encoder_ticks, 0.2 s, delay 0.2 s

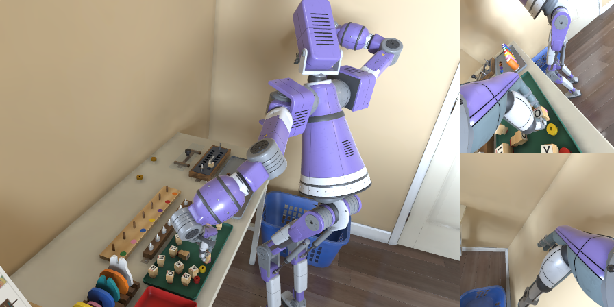R joints 23 114 18 111 102 -64 29, 452 -355 442, 0 0 -100, 100 0 0, 96, tips 15 -12 123, 21 106 124, 4 106 125, -13 107 122. L joints 120 135 -130 59 126 -89 -147, -88 579 60, -1 0 -100, -46 89 0, 8, tips 15 -30 124, 16 -61 125, 7 -44 67, -10 -41 59. Torso joints 461. Base. Camera -760 1061 893, 68 -55 -48, -59 -80 8
2312,3349,2252,3306,3212,1318,2378,96,15,-12,123,21,106,124,4,106,125,-13,107,122,3418,3583,572,2716,3484,1040,373,8,15,-30,124,16,-61,125,7,-44,67,-10,-41,59,461,0,0,2048

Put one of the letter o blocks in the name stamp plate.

2311,3350,2252,3306,3212,1318,2379,96,15,-12,123,21,106,124,4,106,125,-13,107,122,3257,3624,704,3024,3493,1094,486,0,17,-47,119,19,-45,120,7,-44,64,-10,-42,57,461,0,0,2048
